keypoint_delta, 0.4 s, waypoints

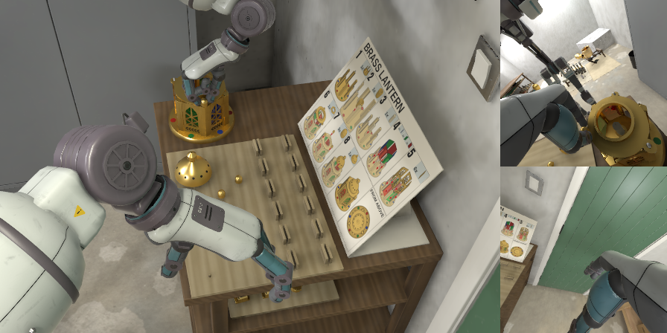R -22 681 405, 0 100 -1, 99 0 -13, 119, tips 21 -14 152, 30 130 154, 6 130 155. L -93 971 1064, 0 100 -1, 94 0 33, 1, tips 24 -42 153, 24 -73 154, 8 -54 85. Base. Camera 1109, 1 75 66, 100 -2 0

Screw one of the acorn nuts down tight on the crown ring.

R500501499500499501500499501t500500500m500500500 L501500496494501496501500511t499481494i503517494m500500494 B500500500
